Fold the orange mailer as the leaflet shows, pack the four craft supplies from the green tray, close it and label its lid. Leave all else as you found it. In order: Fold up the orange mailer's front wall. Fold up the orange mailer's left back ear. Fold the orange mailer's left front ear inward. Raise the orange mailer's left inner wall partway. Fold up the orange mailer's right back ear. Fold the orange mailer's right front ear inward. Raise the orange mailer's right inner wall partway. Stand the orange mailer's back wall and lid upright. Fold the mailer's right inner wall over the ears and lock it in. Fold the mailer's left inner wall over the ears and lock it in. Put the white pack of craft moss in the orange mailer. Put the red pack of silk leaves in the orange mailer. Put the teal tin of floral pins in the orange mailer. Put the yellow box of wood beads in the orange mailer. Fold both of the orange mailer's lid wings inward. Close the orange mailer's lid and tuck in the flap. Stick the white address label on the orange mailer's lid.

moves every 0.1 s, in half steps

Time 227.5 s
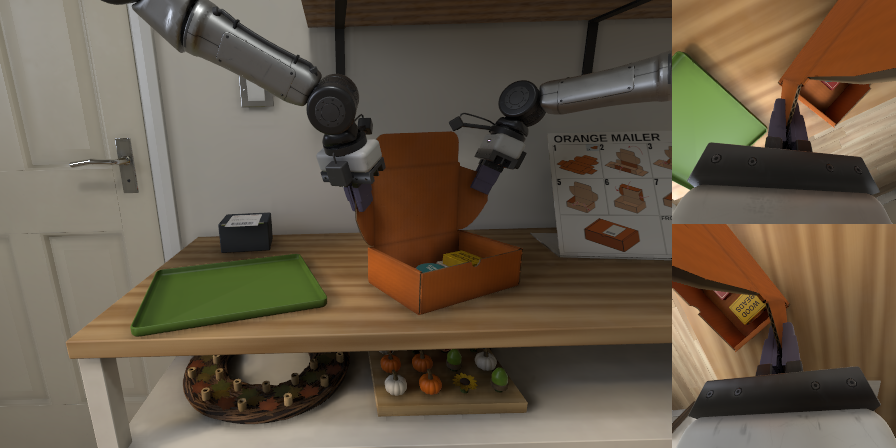C515 R571534442459591503512502599003e646474385 L509534413523591534585498448002e431447388

R499504472511566506500 L524504485509434503500e541562455
R497506471514566509500 L526506486515434505500e549566456
R496508469514564514500 L529508483520436505500e560568455
R496510469517562517500 L529510483522438503500e567566454
R496512469519560519500e436512374 L529512485527440503500e573562454
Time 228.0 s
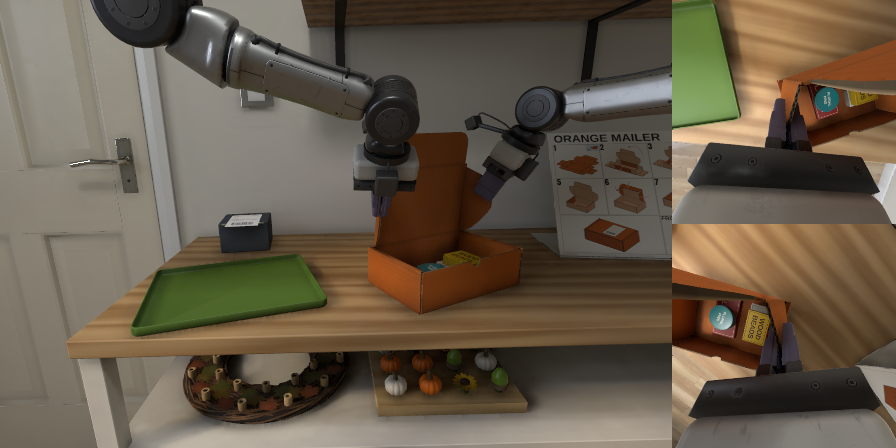C515 R570535435463585537565495576003e640480357 L516535409493585552600505505003e444463376

R495514471521556524500e423502374 L528516487531442502500
R495518471524552528500 L528520487535446502500
R497522471529546531500 L525524483541456504500
R501526473531536532500 L523526483545464505500
R504526476532522528500 L517528483542478508500
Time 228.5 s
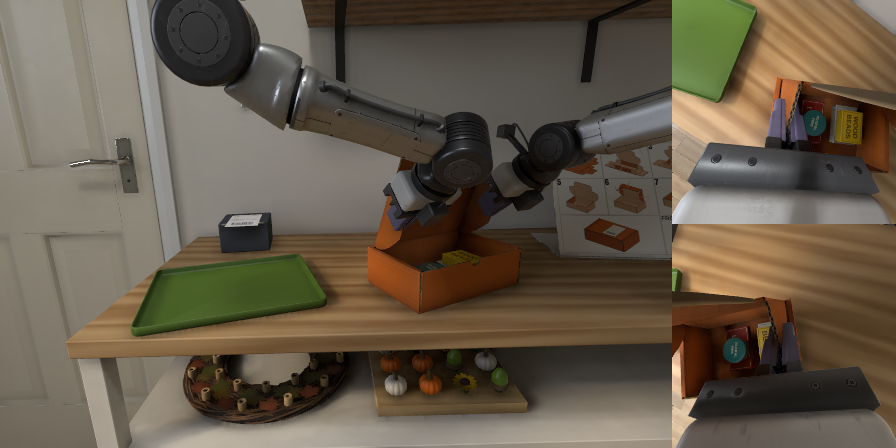C515 R569540427467563570591503541003e619478329 L523540405464563568587498548003e466476364

R506524483531510521500 L512528485537490511500e560522485
R507520487526504516500 L507524487530498512500
R505516491521502512500 L505520491524500510500
R503510497 L502514494
R500504500503500503500
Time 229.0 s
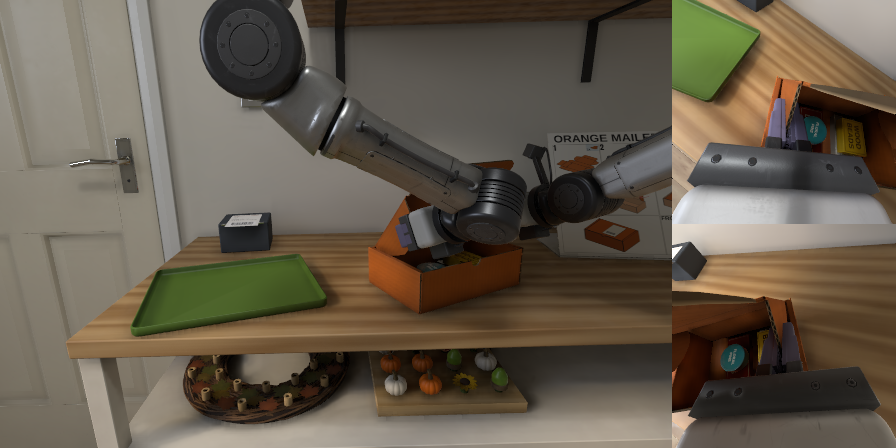C515 R570545424463540584592507538003e614477326 L525545402456541580586493551002e477480361

R499500502
L500502500500502500500
hold
R499500502498502499517
hold
hold
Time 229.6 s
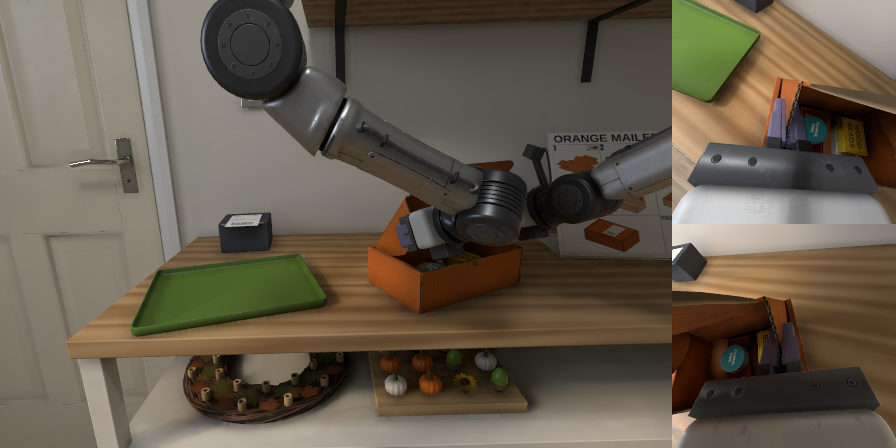C515 R570545424463540584592507538004e614477326 L525545402456541580586494551002e477480361

R502500501
hold
L500502500
hold
R503496491
R509490475
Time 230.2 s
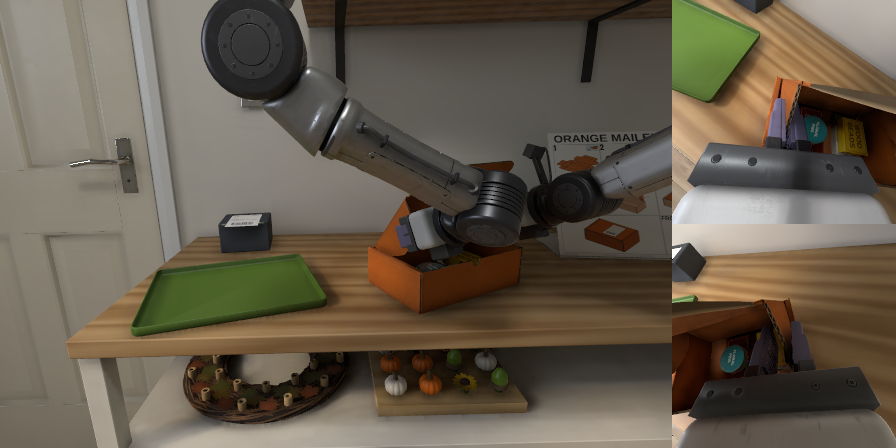C515 R570545424463541584593507537020e614477326 L525545402456541580586494551002e478480361

R518478455
R528466438
R532454433497490490500
R533442437490476475540
R529430453483464462540
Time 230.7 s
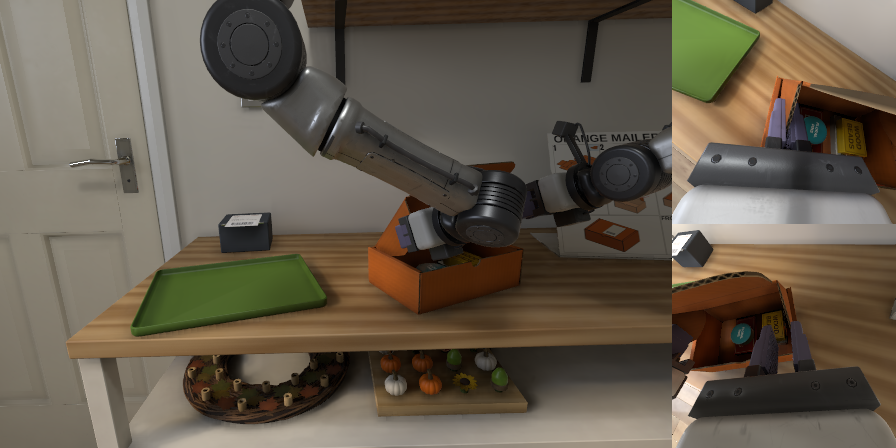C515 R577535409461547579590501544020e627469311 L525545402456541580586494551002e477480361

R523422466481460457540
R508418477481458457540
R490418486481458457540
R468424495480458455540
R448434503480458455540
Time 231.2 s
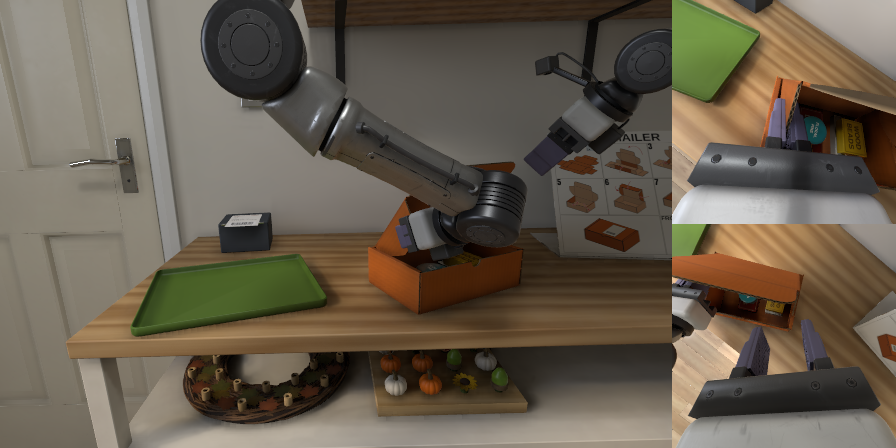C515 R577514403461575553563481575047e654467323 L525545402456541580586493551002e477480361

R432450512480458455540
R423468522480458455500
R420486529479458457500
R421502532480460459500
R435508528483466464500
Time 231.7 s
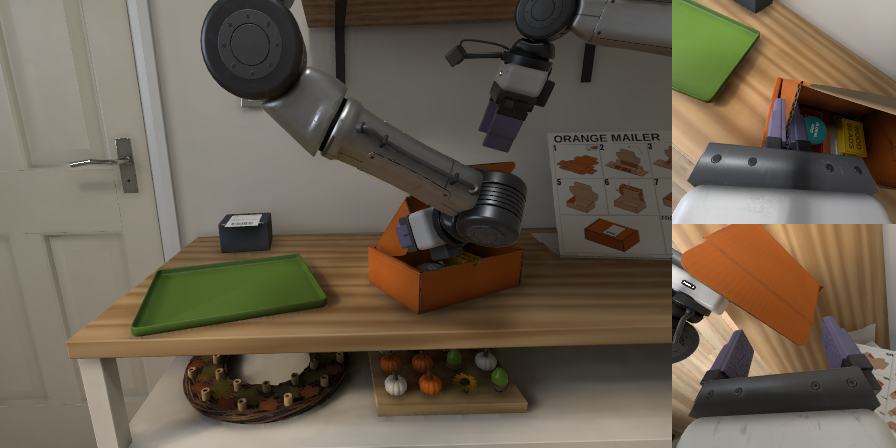C515 R559507408480594526522478595087e635480351 L525545402456541580586494551002e477480361

R450508521488474473500
R472506513493484483500
hold
hold
hold
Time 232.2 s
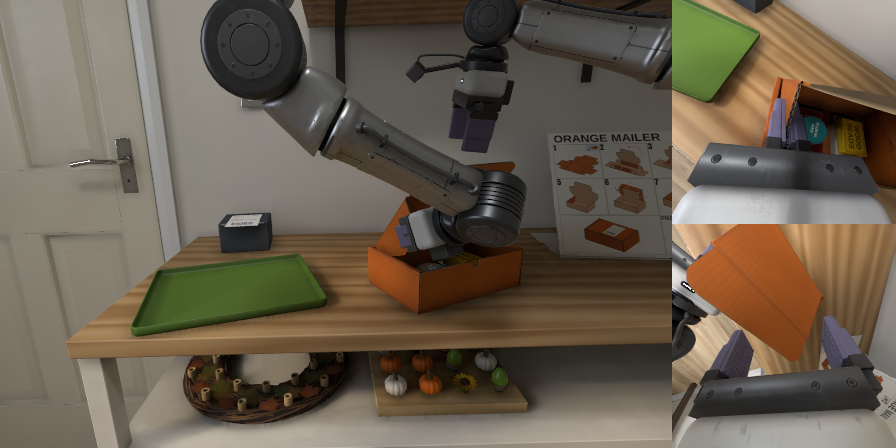C515 R552509411491598519507482598087e624482361 L525545402456541580586494551002e477480361

R500500500
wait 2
R499508502 L499502502500500500490
R498516506
R499520508
R500520506
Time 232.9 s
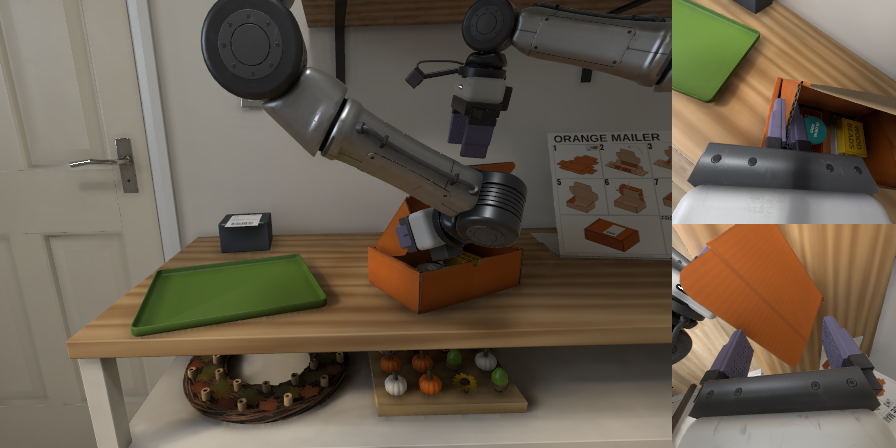C515 R552511412490598519507482598087e624482362 L525545402456541580586494551002e478480361

R503520497502500501500
R507522487507500505500
R508524482511500506500
R510524484513500507500
R507522487513500505500
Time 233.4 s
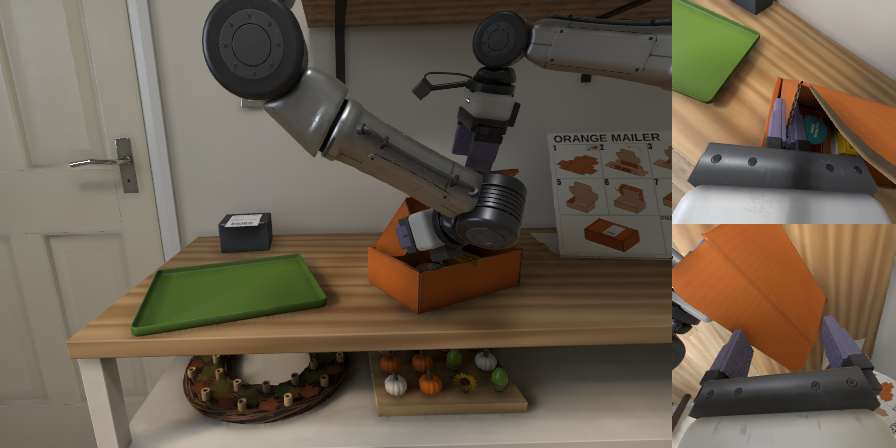C515 R553517409487596524508477597087e629482357 L525545402456540580586494551002e478480361

R505518491513500505500 L502500501499500497518
R501504498509500503500
R498488506 L503498497
R497488508 L510492484496500499500
L516484467
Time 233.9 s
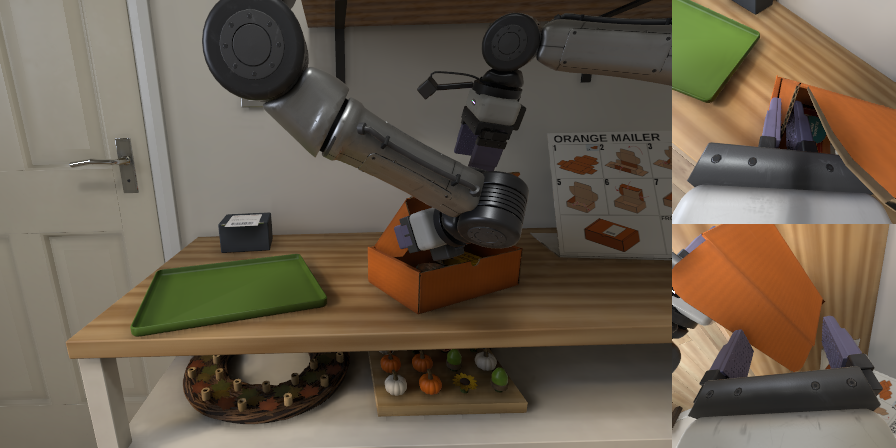C515 R553516409485594530508471595087e632481355 L525544401456540580586494551015e478480361

R499500502 L521472446
L515464433496502499500e490496433
L472468439482512496500e436478429
L427476462466522494480
L401488505456530493500
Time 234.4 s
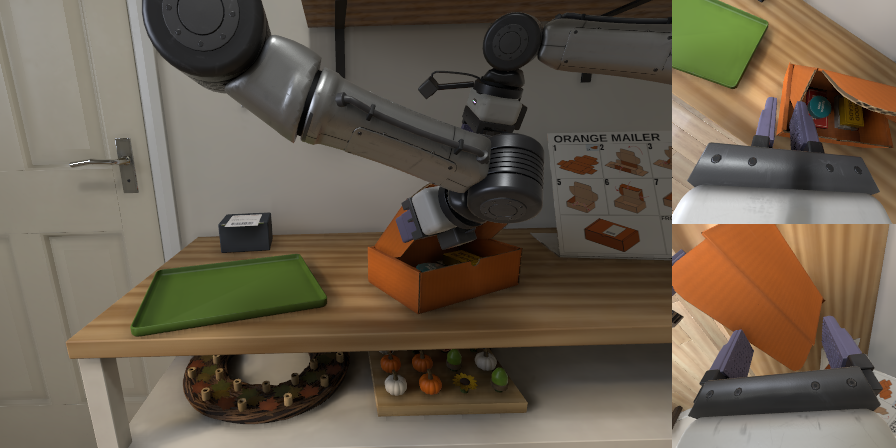C515 R554516408485594530508471595087e632481355 L522537387463552577589498545020e466476349

L410502540450534491500
L435516570448534490500e394442573
L456526590446534490500e423450592
L471530600447534488500e446454600
L474530599446534490500e462456601
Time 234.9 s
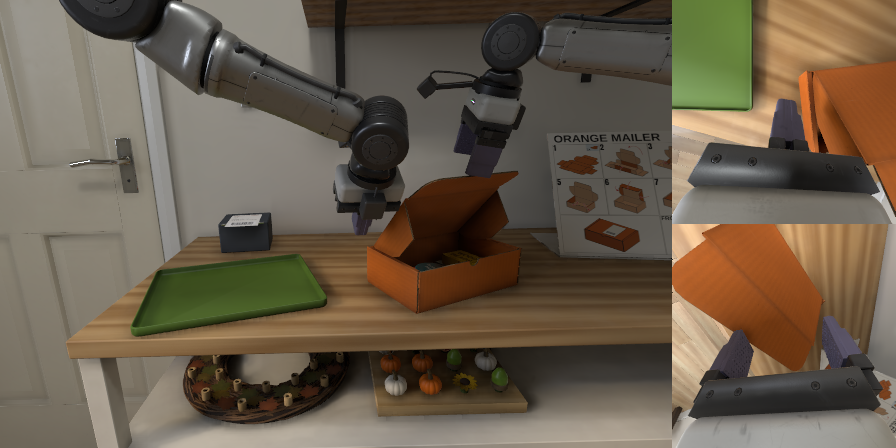C515 R553516409485594530509471595087e632481355 L506541405490585551599503514000e440462367

L481530597446534490500e481460608
L494532595446534490500e504466616
L523534586445534489500
L555538572445534489500
L583538552445534489500
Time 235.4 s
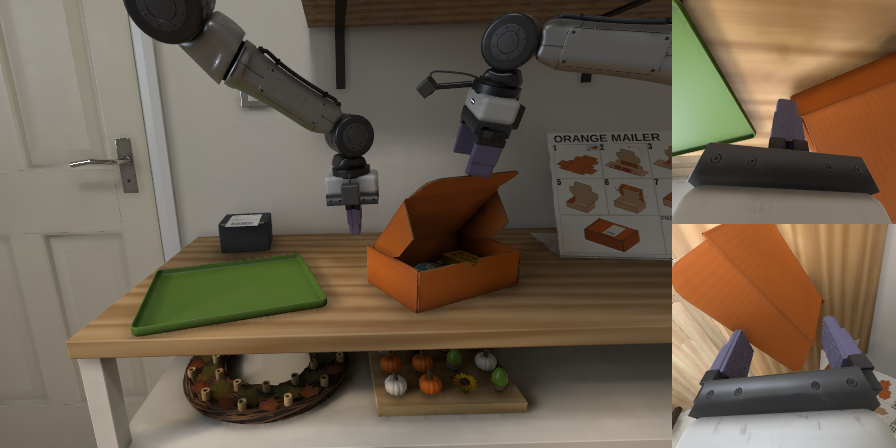C515 R553516409485594530509471595087e632481355 L508550429508600506598494483000e446456397

L595534537448532490500
L595530531463524491500
L586528526479514495500
L561524519
L543516515
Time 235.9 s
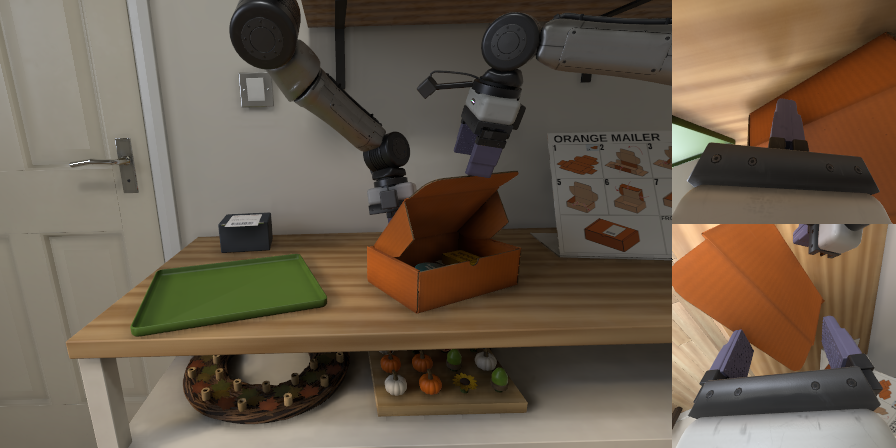C515 R553516409485594530509471595087e631481355 L530558437512596476593481469000e473461412

L519508507
L506502502
hold
hold
hold
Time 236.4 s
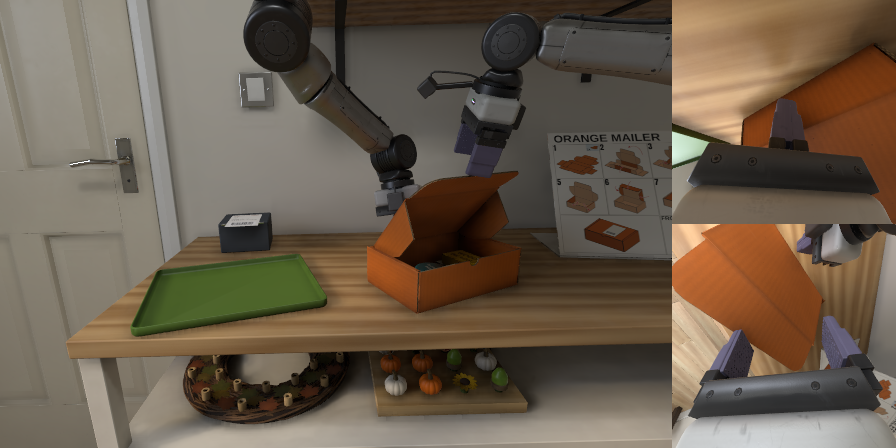C515 R553516409485594530509471595087e632481355 L533559438512597477593481469000e477462412

R499498502504500501500 L501500496
R497496503507500505500 L503500492
R497496503509500505500 L503500491
R499498502511500506500 L503500492
R501506498511500504500 L502500494
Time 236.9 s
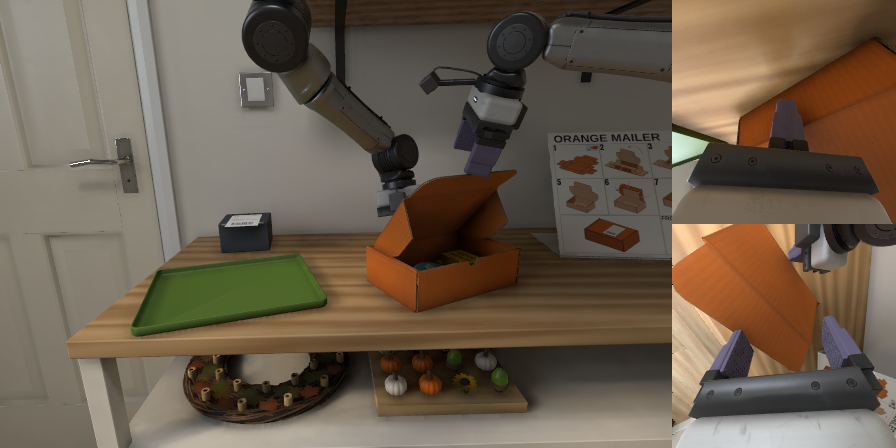C515 R553515409481591536510465593087e633481354 L533559437512597477593481470000e476462411

R505514493511502504500
R505520491513502507500
R505524493514500507500
R503526497515500505500
R499526502515500505500
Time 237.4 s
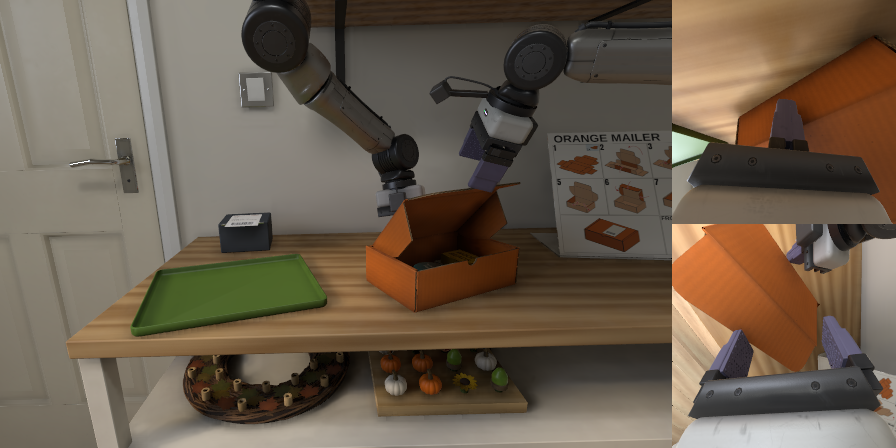C515 R554520406477586545512457589087e638480350 L533559437512597477593482469000e476462411

R498526506515500505500
R498526506514502507500
R497526508514502507500
R497528509511500504500
R495534515497500497500
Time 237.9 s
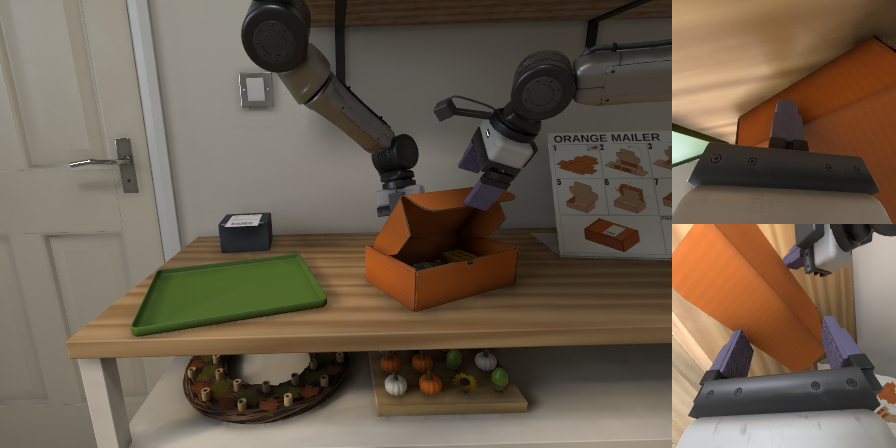C515 R554527407473581552514449585087e639479347 L533559437511597477593482469000e476462411

R493544519482500490496
R493548519471502486500
R493548514467502484494
R494548511464500481500
R495548509464500481500
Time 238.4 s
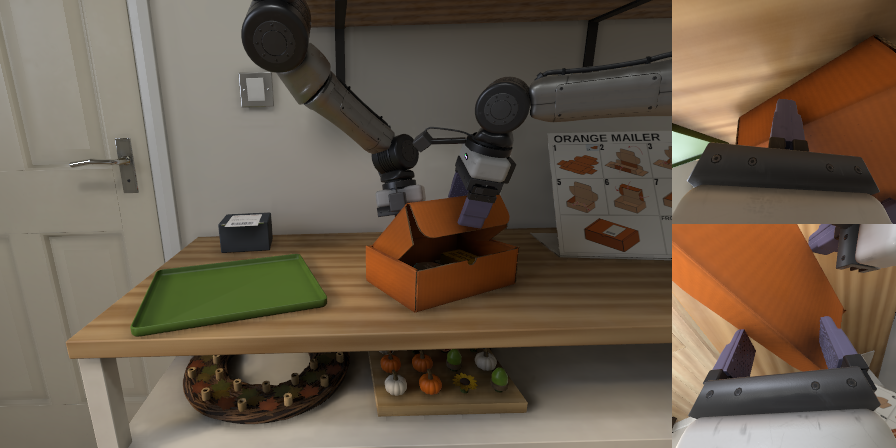C515 R552538411486595528508473596081e630481357 L533559437511597477593482469000e476462411

R497532508477500488500
hold
R499506502498502499500
hold
R500502500
